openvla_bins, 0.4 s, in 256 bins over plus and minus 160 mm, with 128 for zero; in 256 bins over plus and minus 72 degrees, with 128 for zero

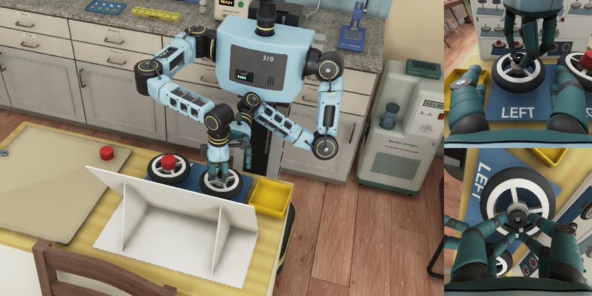R -17 82 1471, -4 76 64, 18 64 -75, 30, tips 19 -23 130, 19 23 131, -19 8 131, -19 -12 131. L 25 32 1523, -31 84 -44, -95 -23 22, 112, tips 19 66 131, 19 -66 131, -19 -66 131, -19 66 131. Base. Camera 1112, 4 -76 -64

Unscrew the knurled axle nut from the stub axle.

132 121 136 125 192 182 80 128 130 128 128 125 128 128 133 128 128 125 128 128 128 128 128 128 128 255 128 128 128 128 128 128 128 128 128 128 128 128 128 128 128
